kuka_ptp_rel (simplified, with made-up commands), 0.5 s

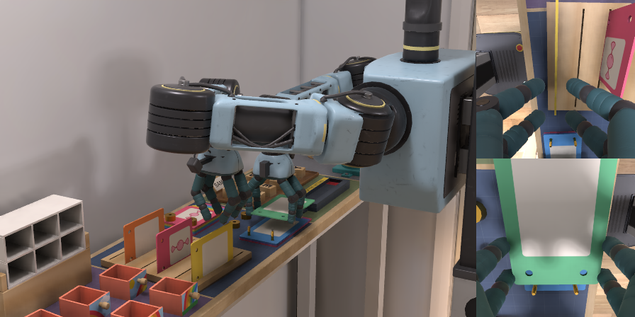R joints 79 37 -92 117 -102 86 80, 379 -81 869, -1 0 -100, -100 -1 1, 84, tips 19 -50 131, 19 51 131, -19 51 131, -19 -50 131. L joints 104 51 -103 127 -84 83 71, 371 151 945, -1 0 -100, 100 -5 -1, 19, tips 19 18 131, 19 -18 131, -19 -18 131, -19 18 131. Torso joints 673. Base. Camera -336 1298 1455, 48 -83 -29, -87 -50 -1

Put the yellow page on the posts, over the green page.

R: PTP_REL {A1 -0.12, A2 -4.72, A3 -0.04, A4 -2.92, A5 -0.22, A6 0.67, A7 1.89}
R: GRIP(69.1)
L: PTP_REL {A1 -2.18, A2 -0.07, A3 -1.74, A4 0.39, A5 -3.80, A6 -2.17, A7 0.64}
L: GRIP(19.5)
